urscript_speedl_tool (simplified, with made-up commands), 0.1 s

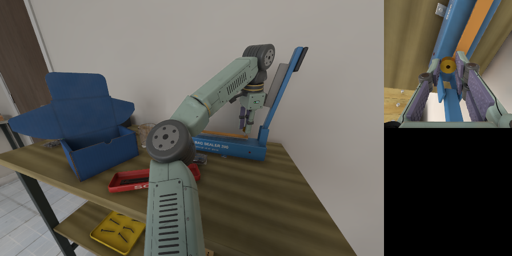R 219 174 485, 8 98 20, -4 -20 98, 24. Base. Camera 1387, 0 35 94, 100 0 0

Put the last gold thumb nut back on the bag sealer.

speedl(in_tool([-0.041, 0.066, 0.054, 0.31, 0.05, -1.18]), a=5)
rq_move(220)
set_base([0.000, 0.000, 0.00])
